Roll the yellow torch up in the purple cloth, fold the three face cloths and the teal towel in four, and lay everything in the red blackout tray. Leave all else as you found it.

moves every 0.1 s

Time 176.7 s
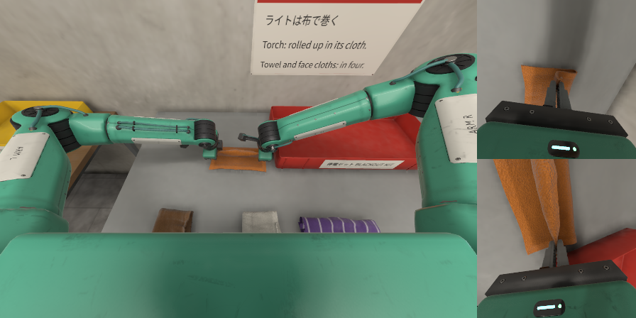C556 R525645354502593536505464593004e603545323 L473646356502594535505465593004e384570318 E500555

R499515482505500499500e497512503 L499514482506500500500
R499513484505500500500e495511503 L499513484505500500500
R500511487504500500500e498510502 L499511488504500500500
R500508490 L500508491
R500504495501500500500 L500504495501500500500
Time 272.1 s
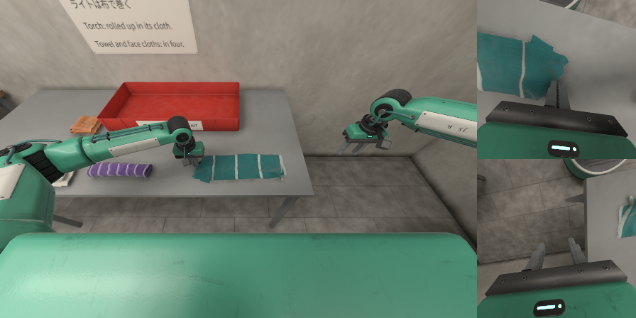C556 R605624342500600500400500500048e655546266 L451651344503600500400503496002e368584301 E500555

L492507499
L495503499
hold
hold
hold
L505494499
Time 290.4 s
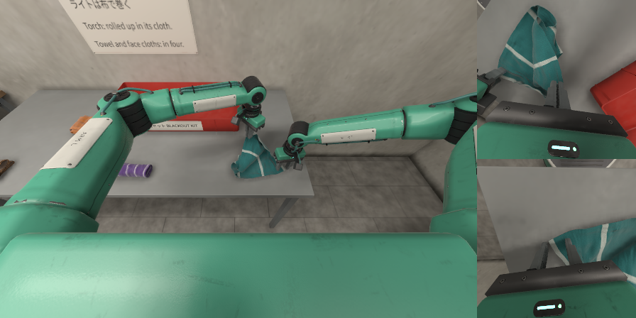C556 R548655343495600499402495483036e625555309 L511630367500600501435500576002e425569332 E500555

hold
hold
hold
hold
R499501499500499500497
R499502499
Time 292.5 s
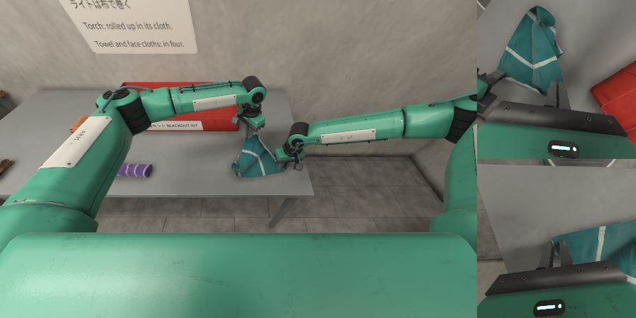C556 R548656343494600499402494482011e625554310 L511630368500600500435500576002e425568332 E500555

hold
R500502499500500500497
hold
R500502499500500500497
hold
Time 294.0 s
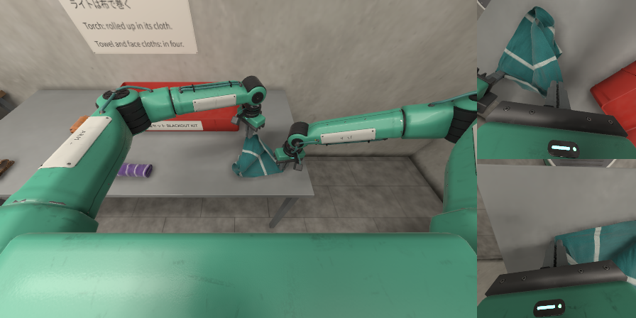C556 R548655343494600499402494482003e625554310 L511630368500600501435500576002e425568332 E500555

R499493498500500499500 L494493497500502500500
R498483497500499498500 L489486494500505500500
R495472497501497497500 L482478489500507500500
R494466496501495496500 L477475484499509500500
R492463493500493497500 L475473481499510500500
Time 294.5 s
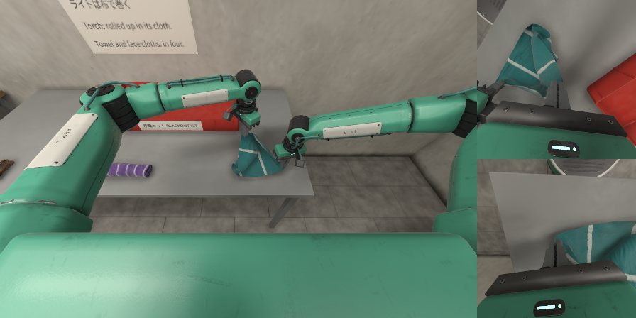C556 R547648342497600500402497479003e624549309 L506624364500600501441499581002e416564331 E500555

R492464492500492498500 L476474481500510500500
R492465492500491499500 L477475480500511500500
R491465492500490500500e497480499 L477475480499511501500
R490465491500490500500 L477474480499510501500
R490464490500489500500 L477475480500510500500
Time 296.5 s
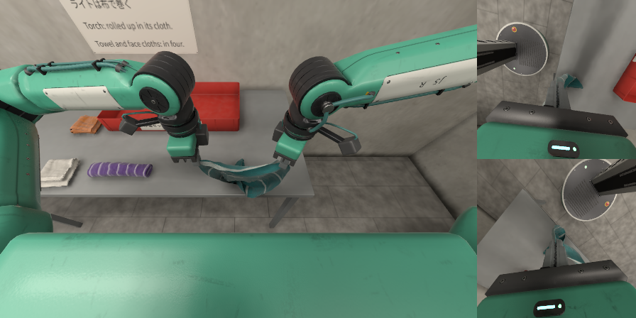C556 R528589304500600500449500414003e620518305 L471589305500600501497499600002e380547316 E500555

R496493485500495500500 L496496482499503500500
R498496492500497500500 L497497490
hold
hold
hold
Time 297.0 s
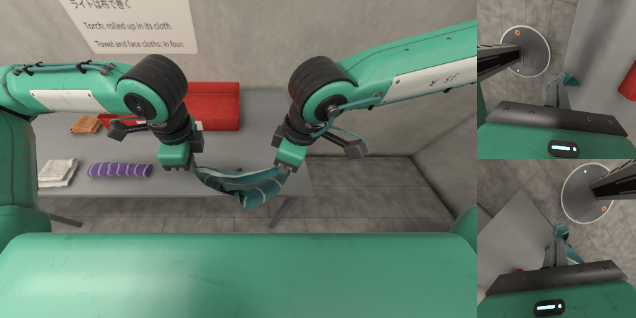C556 R527588301500600500453500411003e619515305 L469588300500600500500500600002e379546316 E500555

hold
hold
R500499498 L501500499
hold
L501499498
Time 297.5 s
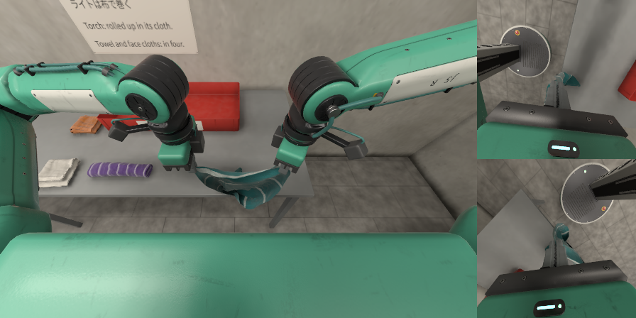C556 R527588300500600500453500412003e619515305 L470588300500600500500500600002e380546316 E500555

hold
R500500498
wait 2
R500499499
hold
R500496499 L500496499
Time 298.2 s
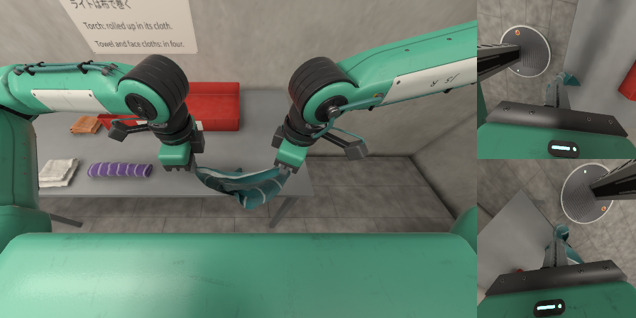C556 R527588300500600500453500412003e619515305 L470588300500600500500500600002e380546316 E500555

R500487498 L500487498
R501477497 L500477497e499484498
R501466496 L499467496
R501461496e504484487 L499461495
R501458496e503483486 L499458495
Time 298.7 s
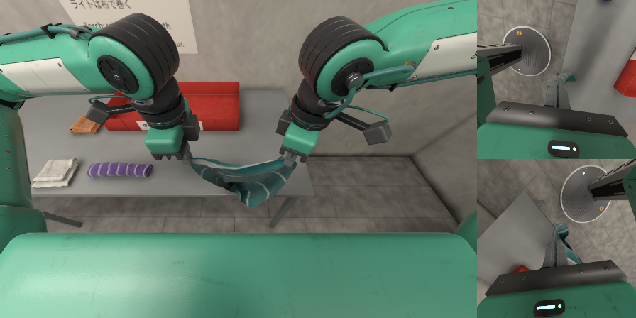C556 R528577299500600500453500412003e620510300 L469577299500600500500500600002e380537315 E500555

R501460496e503486487 L499460496e501473494
R501463497e502488489 L500463496e498467488
R501468497e501490491 L500468496e498471488
R500476497e500492494 L499475497
R500484498 L499483498
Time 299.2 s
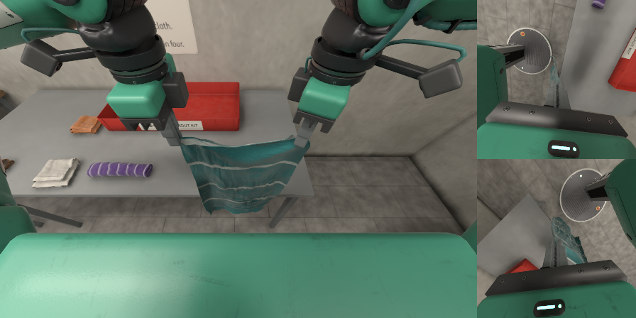C556 R528557298500600500453500412003e621503295 L469557298500600500500500600002e380523311 E500555

R500492499
L500498499
hold
hold
hold
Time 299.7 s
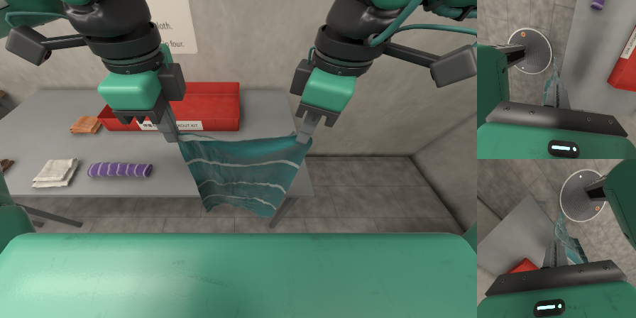C556 R528555298500600500453500412003e621503294 L469555298500600500500500600002e380522310 E500555

hold
hold
hold
hold
hold
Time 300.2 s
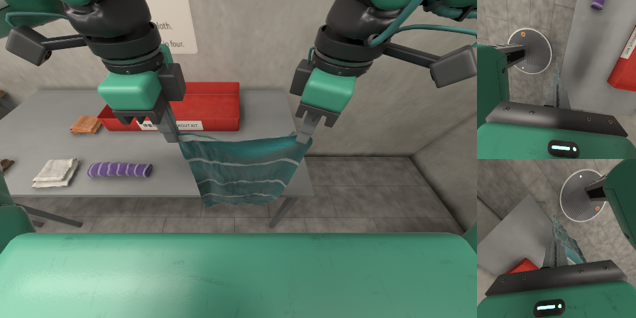C556 R528555298500600500453500412003e621503294 L469555298500600500500500600002e380522310 E500555

hold
hold
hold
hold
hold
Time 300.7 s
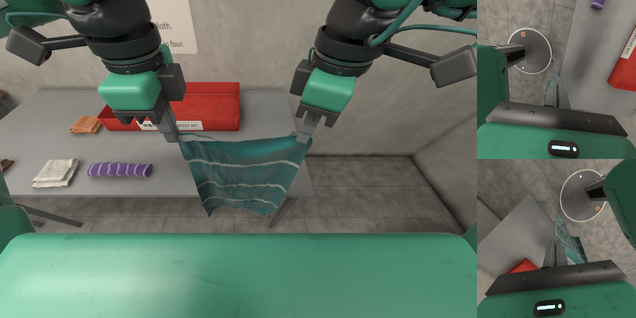C556 R528555298500600500453500412003e621503294 L469555298500600500500500600002e380522310 E500555

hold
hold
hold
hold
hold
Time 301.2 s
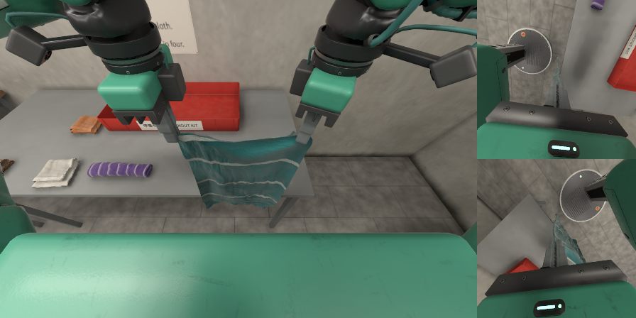C556 R528555298500600500453500412003e621503294 L469555298500600500500500600002e380522310 E500555

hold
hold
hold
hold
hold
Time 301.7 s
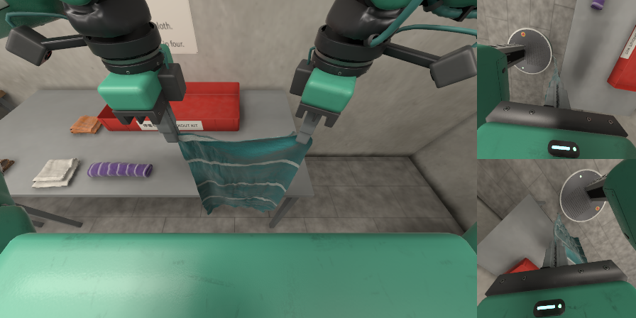C556 R528555298500600500453500412003e621503294 L469555298500600500500500600002e380522310 E500555

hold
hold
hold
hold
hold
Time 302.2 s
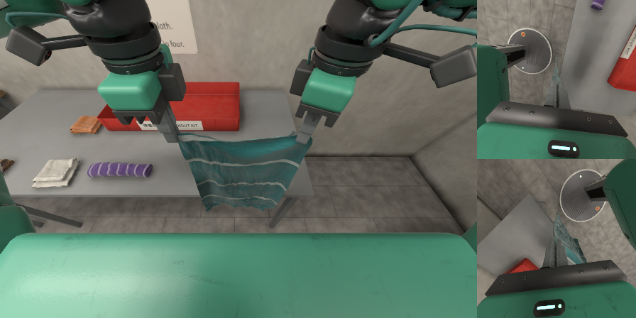C556 R528555298500600500453500412003e621503294 L469555298500600500500500600002e380522310 E500555

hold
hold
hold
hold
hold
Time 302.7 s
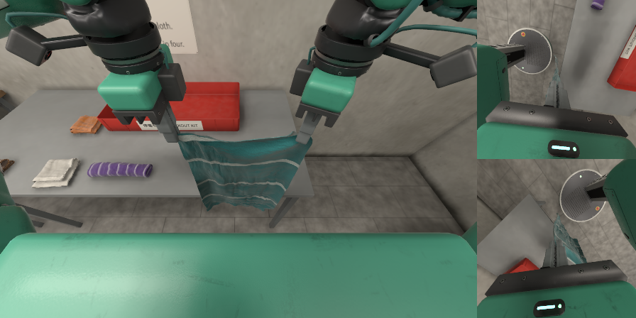C556 R528555298500600500453500412003e621503294 L469555298500600500500500600002e380522310 E500555

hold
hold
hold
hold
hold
R500507499 L500507500
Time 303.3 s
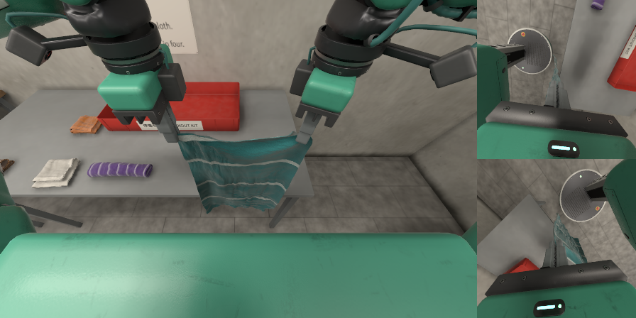C556 R528555298500600500453500412003e621503294 L469555298500600500500500600002e380522310 E500555

R500516500 L500516501
R500526502 L500526502
R500532503e499512510 L500532503
R499535503e499513511 L500535503
R500535503e498514511 L500535503
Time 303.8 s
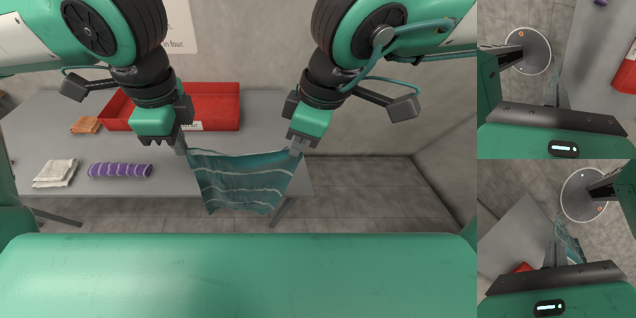C556 R528569300500600500453500412003e621508298 L469569299500600499500501600002e379530312 E500555

R500535503e498516512 L500534503
R500534503e498516512 L500535504
R500534504e497516512 L500534505
R500534506 L500534507
R500533510500501500500 L499533510
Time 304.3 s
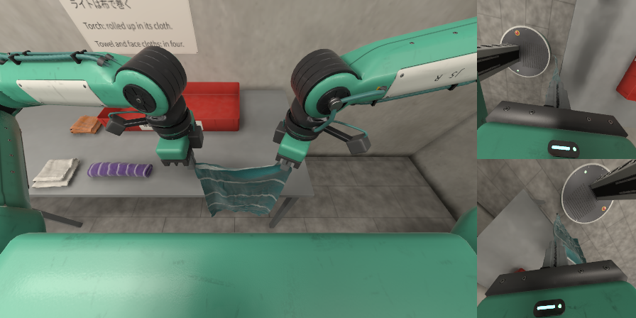C556 R528588302500600500453500412003e620516305 L469588302500600500500500600002e378542314 E500555

R500531513 L499531513
R500529517 L500529518
R500527520501501500500e497515509 L500527521
R500524524501502500500e496514508 L500524524
R499521527501503500500e497515508 L500521526
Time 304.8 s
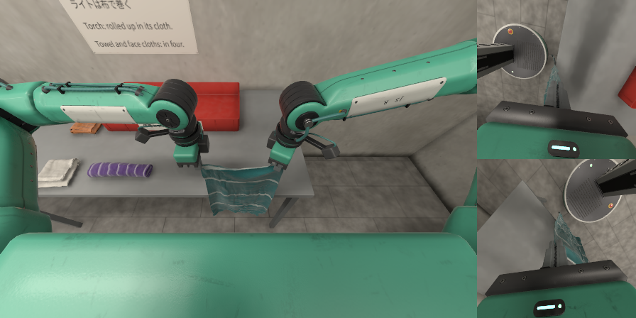C556 R528603313500600500451500413003e618525310 L469603312500600499500501600002e376552314 E500555

R500520528500503500500e497514507 L500519528
R500518529500502500500 L500518529
R500515531501503500500 L500515531
R500513532501504500500 L499513532e503505502
R500510533500504500500 L499510533e504501503
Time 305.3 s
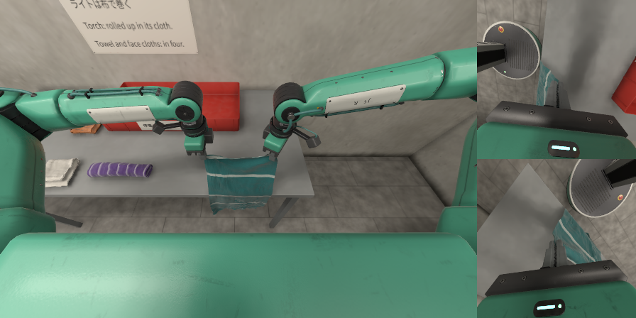C556 R528613329500600500446500416003e616532313 L469613329500600499500501600002e377557315 E500555

R500507533500504500500 L500506533
R500504534501505500500 L500503534
R500502535501505500500e490503507 L500502534
R499500535501506500500e490501507 L500500535
R499499534501506500500e490503507 L499499535
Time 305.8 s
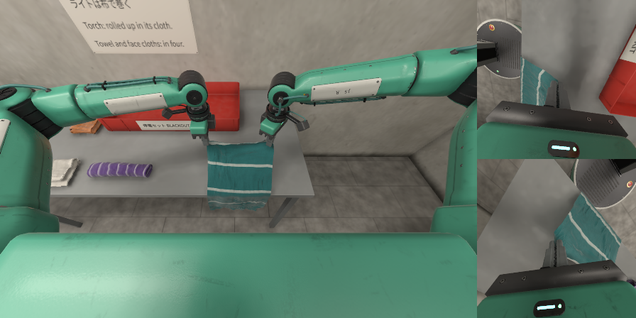C556 R528615347500600500439500421003e612534316 L469615347500600499500501600002e381558317 E500555

R500498535501506500500e490505507 L499498535
R500498535500505500500e487503508 L500497534
R500497535500505500500 L500496534
R500496535501506500500 L500496534
R499495534501506500500 L500495534
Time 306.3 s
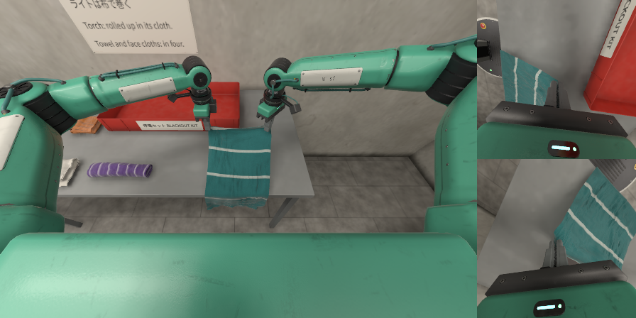C556 R528614366500600500431500427003e606536320 L469614366500600499500501600002e387557321 E500555

R499494534501506500500 L500494535
R500494534500506500500 L500493534
R500493534501506500500 L500493533
R500493531501505500500 L500493531e519494509
R500494527501504500500e481503508 L499494528
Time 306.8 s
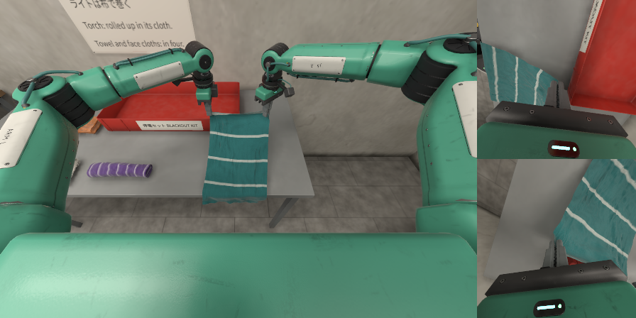C556 R528611384500600500424500435003e598538324 L469611384500600499500501600002e396555325 E500555

R500495521500504500500e483503507 L500494521
R500495515e487502505 L500495514
R500498507e492503503 L500498507
R500499502501501500500
R500499499
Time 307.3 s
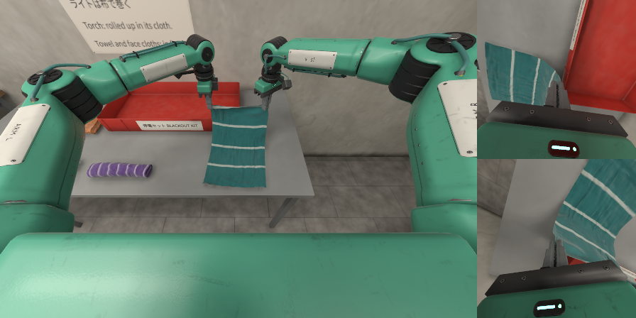C556 R528610392500600500422500438003e593538326 L469610391500600500500500600002e401554327 E500555

hold
hold
hold
hold
hold
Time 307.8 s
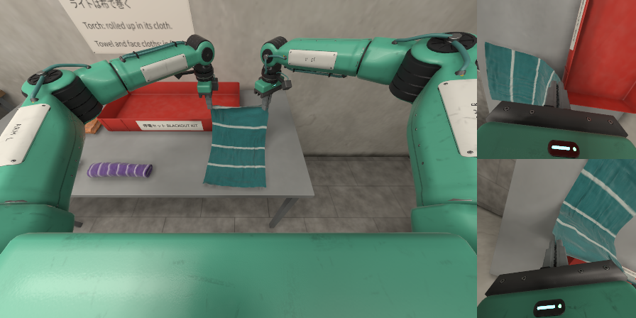C556 R528610392500600500421500438003e593538326 L469610391500600500500500600002e401554327 E500555

hold
hold
hold
hold
hold
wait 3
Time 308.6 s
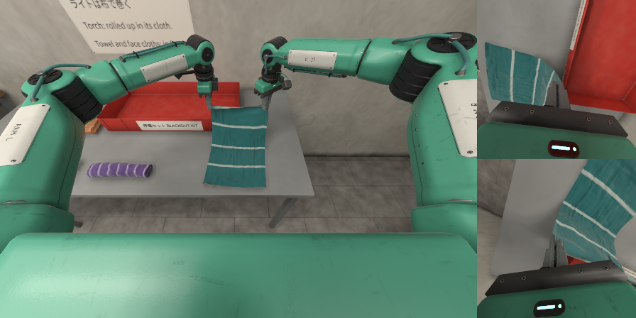C556 R528610391500600500421500438003e593538326 L469610391500600500500500600002e401554327 E500555

R500498492500499500500 L500498492
R500497483500497500500 L499497484
R500496474500496500500 L499497475
R500496469500495500500 L499498469
R499499467500494500500 L499502467501500500500
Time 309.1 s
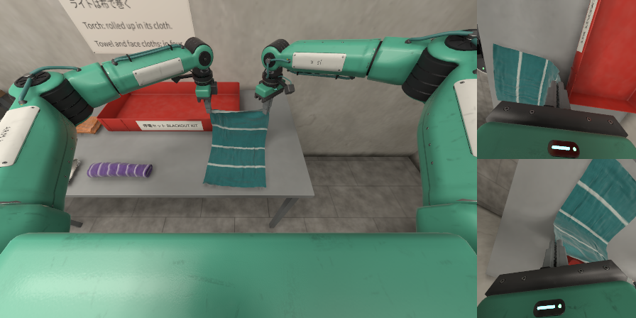C556 R528609382500600500425500434003e599536323 L468610382500600500500500600002e395554324 E500555

R499504467501494500500 L499506469
R499510468501494500500e512499494 L499511471501501500500
R500513470502495500500 L499514472502501500500
R499516472503495500500 L499517473503501500500
R499518474503495500500 L498519474503501500500
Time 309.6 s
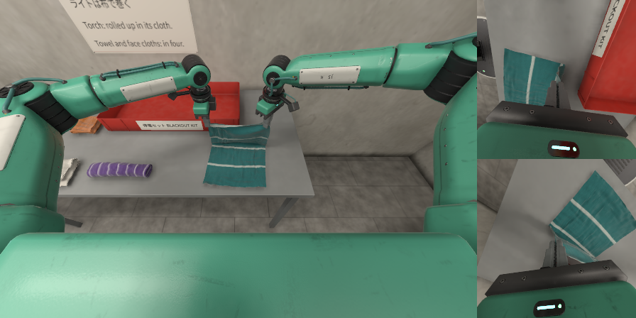C556 R527615367500600504432503427003e606535320 L468616368500600504501496600002e386558320 E500555

R499520474503495499500 L499520475503501500500
R499520474503495499500 L499520476503501500500
R499520474503495500500 L499520476503501500500e492508494
R499520475503495500500 L498519476503501500500e492507494
R499520475504495500500 L499520475504501500500
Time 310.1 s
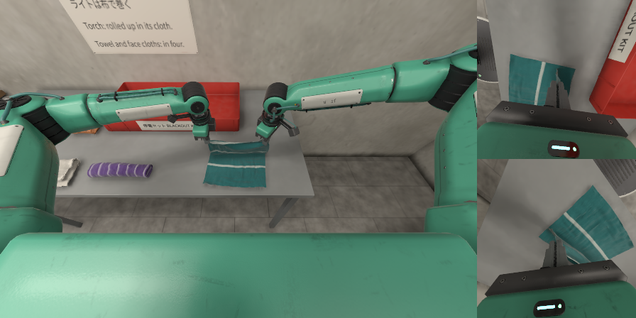C556 R526626354500600510439508421003e609539319 L467627355500600510502490599002e381563316 E500555

R499521474504495499500 L499521475504501500500
R499520475503495499500 L499520477503501500500
R499521475503495499500e497508503 L499521477503501500500
R499521476504495500500e496507503 L499521477504501500500
R499522476504495500500e497511503 L499522477504500500500
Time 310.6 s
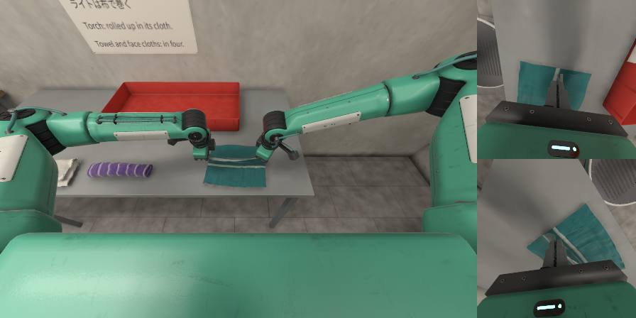C556 R526636343500599516446513417003e609543320 L466637344500599516504484599002e377569313 E500555

R499522476503496499500 L499522477504500501500
R499521477503496499500 L499521477503501501500
R499520478503495499500 L499519479503501500500
R499517480503496499500 L499518481503500500500
R500513484503497499500 L500513485503500500500
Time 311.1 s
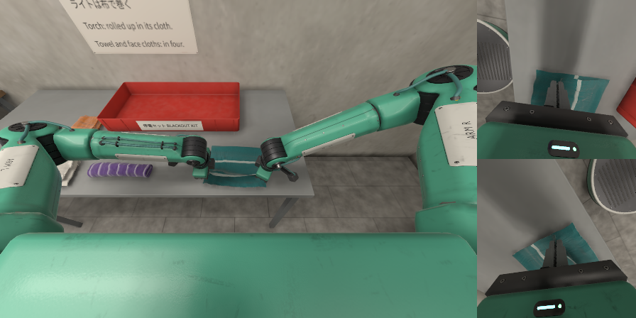C556 R525648331500598522453519414003e607551322 L466648333500598522505478597002e376576310 E500555

R500509489502498500500 L500509489
R500505493 L500504494
hold
hold
hold
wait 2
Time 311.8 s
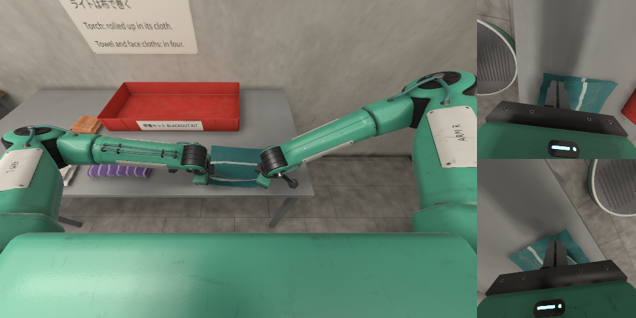C556 R525651328499597524455521413003e606553322 L466652330500597524505476597002e375578310 E500555

R501499500 L500500500
hold
hold
hold
R500501498502500499500 L500500497502500500500
R500502496 L501501495
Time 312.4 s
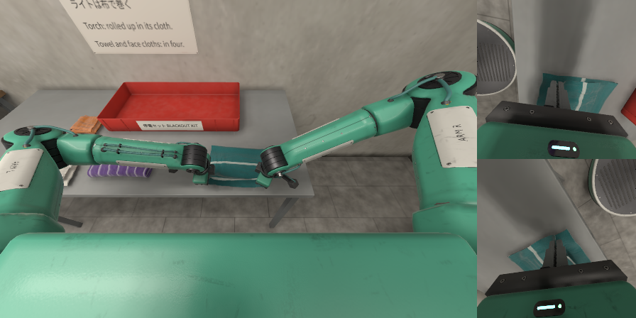C556 R525651328500597525455522414003e606553322 L466652330500597525505475597002e375578309 E500555

R500502494503500500500 L500502494502500500500
R501502495 L500502495503500500500
R501502496 L500501496
R500500498
hold
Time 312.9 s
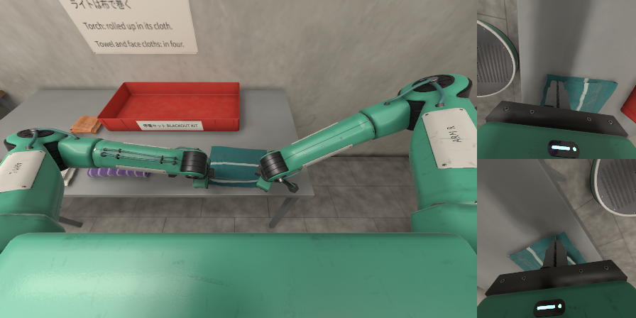C556 R525653326500596527455524414003e606555323 L466653328500596528505472596002e375580309 E500555

hold
R500499499501500500500
R500499499501500500540 L500499499500500500540
R500499499500500500540 L500499499500500500540
R501498499500500500540 L500498499500500500540
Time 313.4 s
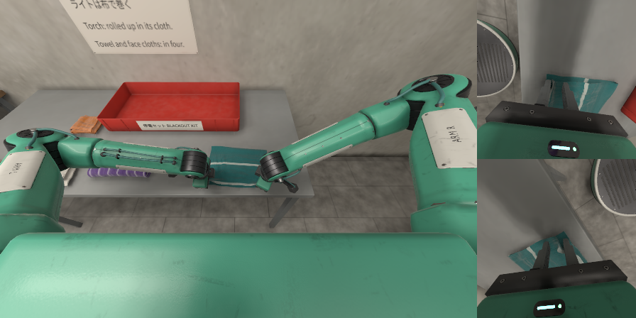C556 R525652326500596527454524414028e606555323 L465653328500596528505472596023e375580309 E500555

R501497499500500500528 L501497499500500500533
R500497499 L501496499
R500496499 L500496499
hold
R500498499 L500498500
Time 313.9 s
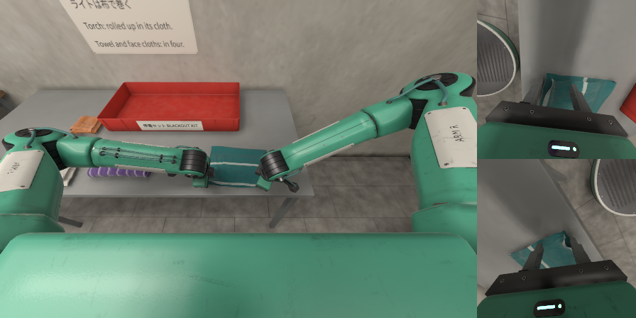C556 R525651326500596527454524414056e606554322 L466652328500596528505473596056e375579309 E500555

hold
hold
hold
R498492501499502501495 L500493498499496499495
R496484504497505501500 L500487498498492498500
R494476507495508502495 L499481499497488497495e498492501
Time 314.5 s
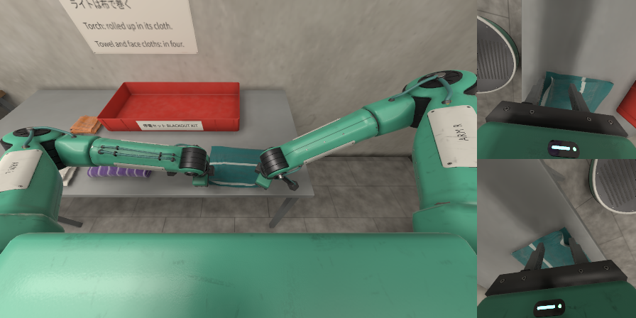C556 R524648327500597525451522415051e606552322 L466649328500597526499474597051e375578309 E500555

R491474511494510502500 L499479499497484496500e498492501
R487478516494512502495 L500482499497482496495e500495501
R483484521494513502500 L500488499497482496500
R481490525495512502497 L500492500498483496495
R481494527496512501500 L500494500498483496500
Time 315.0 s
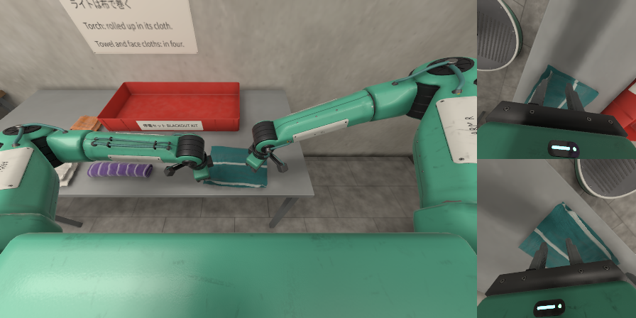C556 R517638337500599515434512426038e602547324 L465642328499598521468480593038e374576309 E500555

R481495526496512501500 L500494500498482497500
R481495526496512501500 L500495500498482497500
R481495526496511501500 L500496500498482497500
R480495526496511501500 L500497500498482496500
R480495527497512501500 L500497501498482497500
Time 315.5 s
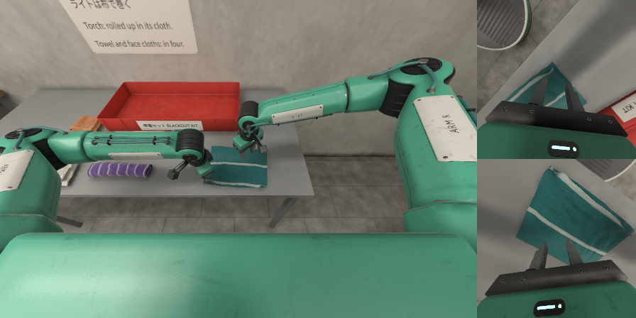C556 R507636351501600507420505441038e592549328 L465639328499599517439486578038e374579308 E500555

R480495527497512501500e476504507 L500498500498482497500
R479496525496512501500e473504507 L501498500498482497500
R478497524496512501500 L501499500498482497500
R475499521497512501500 L501499501498482497500
R472502518498511500500 L500500501498482498500
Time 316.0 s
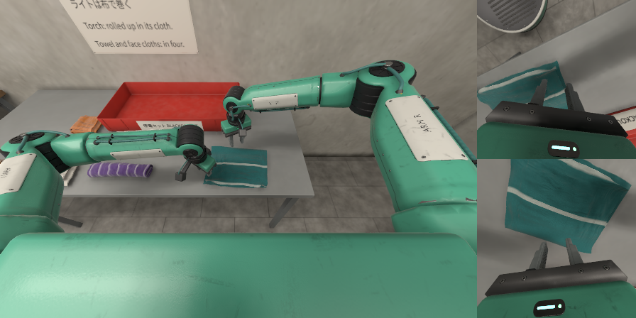C556 R495635364500600499408500460038e578552331 L465639329500599512416493553038e374581307 E500555

R470504514499511500500 L500501500499482498500e501501501
R469505513499511500500 L500501500499483498500
R470504513499511500500 L501501500498483498500
R469505512498511499500 L501501501498482498500
R472505510498511499500 L501502501498483498500
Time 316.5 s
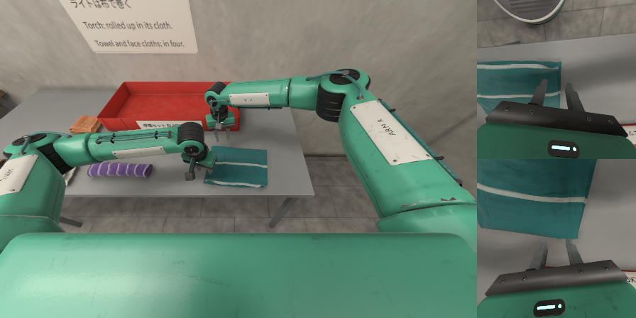C556 R479637372501600495402500479038e559558333 L465640330500600509403497524038e375583307 E500555

R475504510499510500500 L500502500499485499500
R481503508500507500500 L501500500499489499500
R487502505500505500500 L502499500500492499500
R494500502 L501500499500495499500
hold
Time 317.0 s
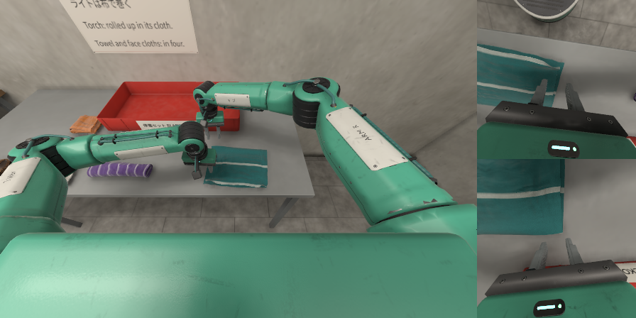C556 R470639376501600493400500491038e547561332 L465641330500600507400500505038e375585306 E500555

L501499499
hold
hold
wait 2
L502499499
hold
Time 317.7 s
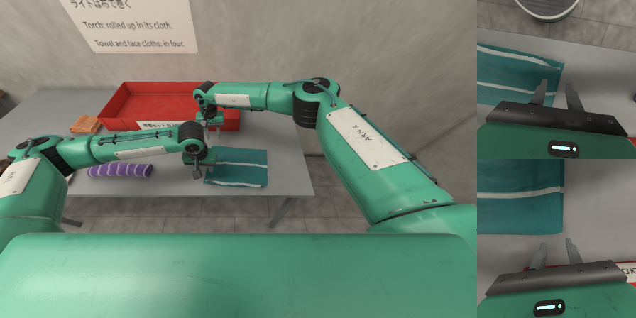C556 R470639376501600493400500491038e547561332 L465641330500600507400500505038e375585306 E500555

hold
hold
R501500498500504500500 L502502499
R501502498500508499500 L503504499500501500500
R500505497500512498500 L505507499499501499500
